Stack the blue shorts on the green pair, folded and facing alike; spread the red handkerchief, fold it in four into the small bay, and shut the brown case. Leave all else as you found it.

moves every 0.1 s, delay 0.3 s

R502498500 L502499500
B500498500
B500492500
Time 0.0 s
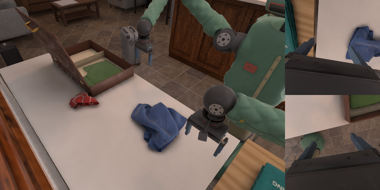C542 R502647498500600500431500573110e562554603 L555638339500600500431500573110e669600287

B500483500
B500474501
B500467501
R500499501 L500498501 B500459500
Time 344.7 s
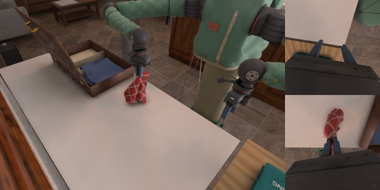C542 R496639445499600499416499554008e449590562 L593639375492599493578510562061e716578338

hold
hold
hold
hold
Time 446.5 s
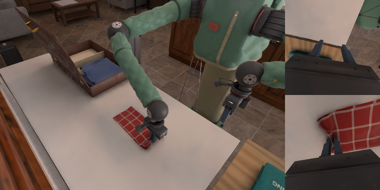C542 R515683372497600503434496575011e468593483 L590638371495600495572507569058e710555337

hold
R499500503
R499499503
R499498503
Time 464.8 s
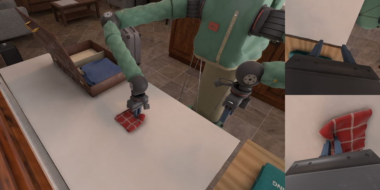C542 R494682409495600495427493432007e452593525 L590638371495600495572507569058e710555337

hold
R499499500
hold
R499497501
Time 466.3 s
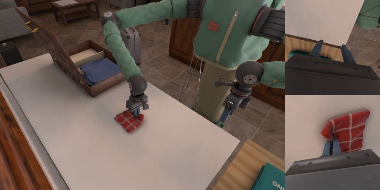C542 R493681408495600496427493432006e452593525 L590638371495600495572507569058e710555337

R498489499
R497486498499500501500
R497487498499500501500
R497486498498500501500
R497487499e500493496
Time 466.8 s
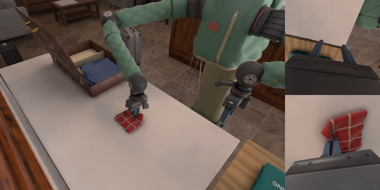C542 R492679408494600495427492432006e451592525 L590638371495600495572507569058e710555337

R498492500499500501500e501496494
hold
R500499501
hold
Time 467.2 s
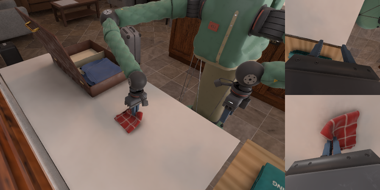C542 R491674406493599493427490432006e451589525 L590638371495600495572507569058e710555337

R499497501
R496491498499500501500
R492484495497500503500
R490480495496500504500
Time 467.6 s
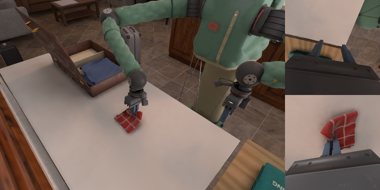C542 R491674406492599493427489432006e451589525 L590638371495600495572507569058e710555337

R490479497496500504500
R490479499497500504500
R491479501497500503500
R492479503497500503500
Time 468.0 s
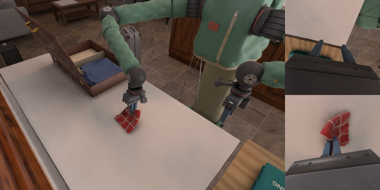C542 R486666404487598488428482433006e451586526 L590638371495600495572507569058e710555337

R493478505496500503500e498488507
R493477507497500504500e498490508
R493477509497500503500e498490510
R493477512497500503500
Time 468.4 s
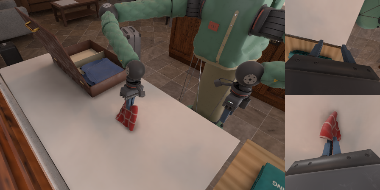C542 R484659404483597484429477434006e450581530 L590638371495600495572507569058e710555337

R491477516497500503500
R490476519498500503500
R490476522498500503500
R490476525498500503490
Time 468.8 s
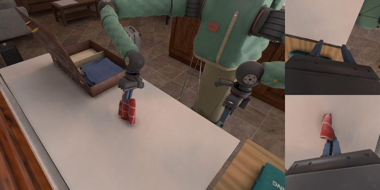C542 R480650409479595480430470435006e448576537 L590638371495600496572507569058e711556337

R490476527497499503500
R490475530497499503500
R491477530498500502500e501491530
R494484520
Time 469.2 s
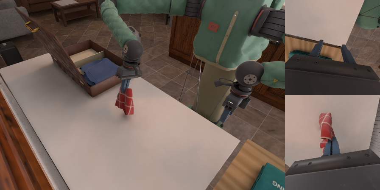C542 R476640418474594476432465436003e448572550 L590638371495600495572507569058e711556337

hold
hold
hold
hold
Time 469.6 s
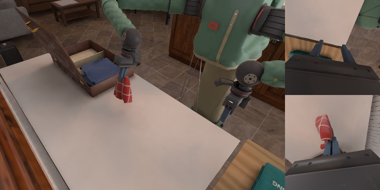C542 R473634426473593474433463436003e448569559 L590638371494600495572507569058e710555337

hold
hold
R501498502
hold
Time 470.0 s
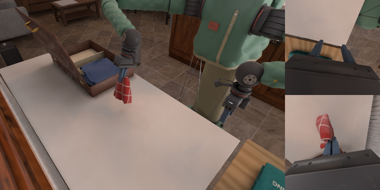C542 R473634426473593475433463436003e448569559 L590638371495600495572507569058e710555337

hold
hold
hold
R500497503496499496500
R501495504493498491500
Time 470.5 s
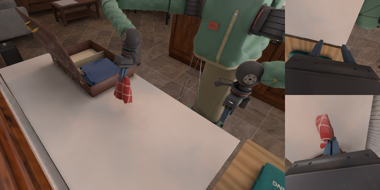C542 R473634426473593475433463436003e448569559 L590638371495600495572507569058e710555337

R500495506491497488500
R500494505491497487500
R500495505491497487500
R501494504491497488500
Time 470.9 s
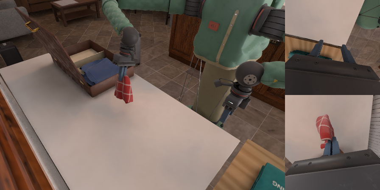C542 R473633427485593465430466437003e449572567 L590638371495600495572507569058e710555337

R501495505491497488500
R501494504491497488500
R501494505491497488500
R501493505491497488500
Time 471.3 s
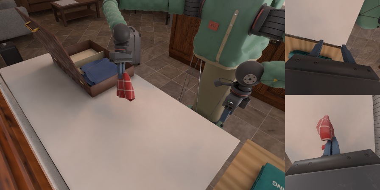C542 R474631428501589455427470438003e450576577 L590638371495600495572507569058e710555337

R501493505491497488500
R501493504491497488500e504509514
R501493504491498488500e504509513
R501492505491498488500e504510511
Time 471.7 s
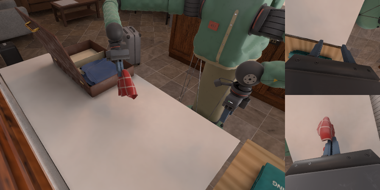C542 R474629430518581445425475438003e452579587 L590638371495600495572507569058e710555337

R500493505491497488500e504513510
R501493505491497488500e504514509
R500491505490497488500e504513508
R500493505491498489500
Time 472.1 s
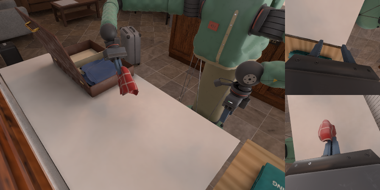C542 R474626432533570437424481438003e455583593 L590638371495600495572507569058e710555337

R501494503494499493500
R502497501498499497500
hold
R501499500
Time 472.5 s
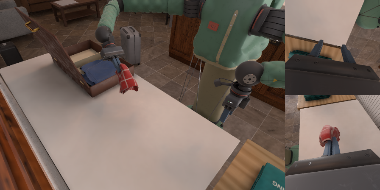C542 R473624433545556430423485438003e457587598 L590638372495600495572507569058e710555337

hold
hold
hold
R501499500
hold
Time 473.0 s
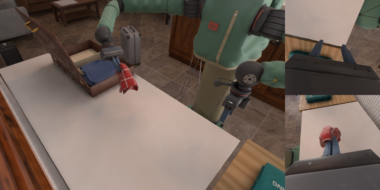C542 R473624433545556431423485438003e457587598 L590638371495600495572507569058e710555337

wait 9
R495494507
R488491514
R483489519501500501500
R483489519
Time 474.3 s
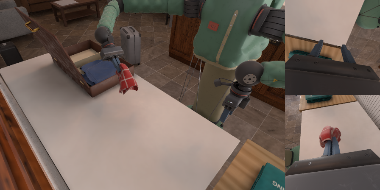C542 R473623434545556431423485438003e457587598 L590638371495600495572507569058e710555337

R482489520501500501500
R481491520501500501500e503495508
R480492521502500501500e503494508
R479493522e504497509
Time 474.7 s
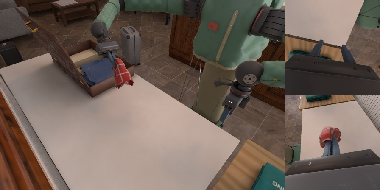C542 R465619442545557431423485438003e459585605 L590638372495600495572507569058e710555337

R477494524501501501500e505498510
R477497525501500502500e505496511
R475497526502500502500e504498508
R473498528502500502500e505497510
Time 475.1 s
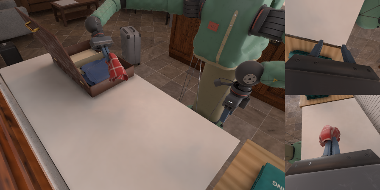C542 R456617451544559432423485438003e462583611 L590638371495600495572507569058e710555337

R471499530502500502500
R468498532502500502500
R465499535503501503500
R464499536503501503500
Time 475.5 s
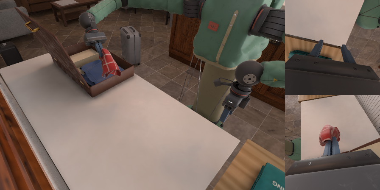C542 R442617464542562434424484437003e465581618 L590638372495600495572507569058e710555337

R462498539503500503500
R461498540503500503500
R461498539503500504500
R459499540503500504500e501497502
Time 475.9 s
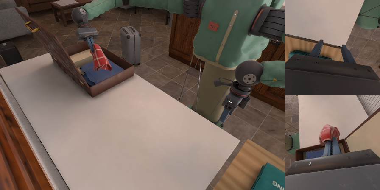C542 R428617477539566436424484437003e469580623 L590638372495600495572507569058e710555337

R460499539503500504500e500497500
R462499539503500504500e498497498
R462499539503500504500
R463498537503500503500
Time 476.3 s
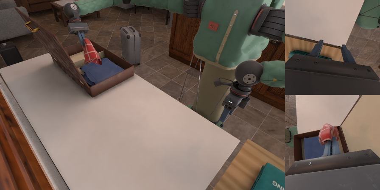C542 R410617494536570438425482436003e470578627 L590638372495600495572507569058e710555337

R464499535503501503500
R467499533503501504500
R469499531503500504500
R472498528503500503500
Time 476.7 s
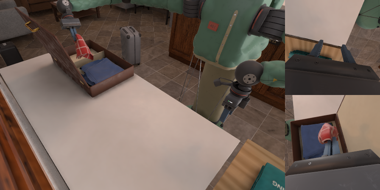C542 R394617509533574441426481436003e471578627 L590638372495600495572507569058e710555337

R474499525502500503500
R476500524502500503500
R478500523502500503500
R478501523503500503500e493500488
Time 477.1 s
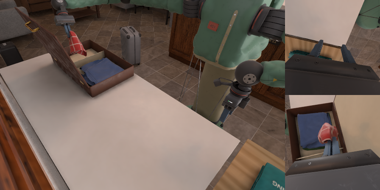C542 R381618521529577443427480435003e470578625 L590638372495600495572507569058e711555337

R479502521503500503500e493500487
R480502520502501503500e492501487
R481504519502501503500e492501487
R482504518502500503500
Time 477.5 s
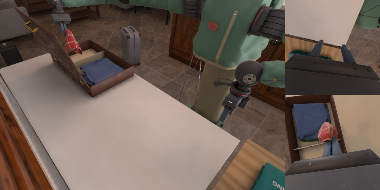C542 R370619532526580446428479434003e468578623 L590638372495600495572507569058e711555337

R483503517502500503500
R484504517503500503500
R485505516503500503500
R487505513502500503500
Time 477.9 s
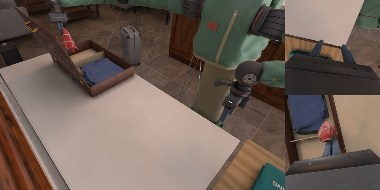C542 R363621538523582448428478434003e466578620 L590638372495600495572507569058e711555337

R493502508
R499499503
hold
hold
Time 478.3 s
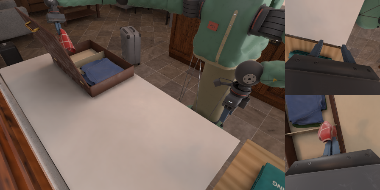C542 R357624543520584450429477433003e465579617 L590638372495600495572507569058e711555337

hold
hold
R502497499
R502497498
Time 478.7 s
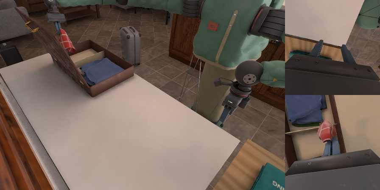C542 R357624544520584450429477434003e465579617 L590638372495600495572507569058e711555337

hold
hold
hold
hold
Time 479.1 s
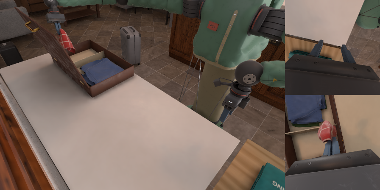C542 R357624543520584450429477433003e465579617 L590638372495600495572507569058e711555337

hold
hold
hold
hold
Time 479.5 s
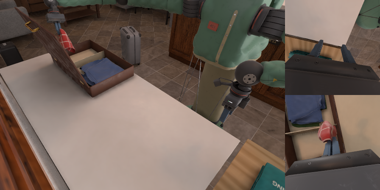C542 R357624543520584450429477434003e465579617 L590638372495600495572507569058e711555337

hold
hold
R493503503499497502500
R484508506499495504500
